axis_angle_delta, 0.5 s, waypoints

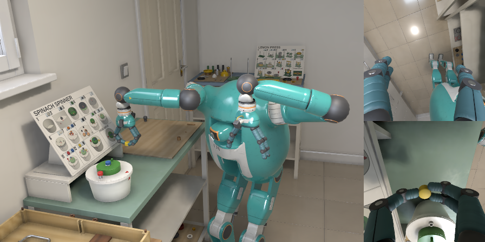R 440 -332 131, 0 -2 -100, -38 93 -2, 15, tips 0 -18 129, 12 14 130, -12 16 131. L 391 260 234, 0 0 -100, 0 -100 0, 126, tips 0 75 145, 12 -74 147, -12 -74 147. Base. Camera 1445 889 775, -71 -62 -33, -65 76 -5

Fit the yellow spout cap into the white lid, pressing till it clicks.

right position: 10.1 5.7 1.1; rotation: 0.07 -0.09 0.99 7.4; gripper: 0.0; thumb: 0.0 0.6 -0.2; index: 0.0 -0.4 -0.3; middle: 0.0 -0.7 -0.4
left position: 0.0 0.0 0.0
base: 0.0 0.0 0.0
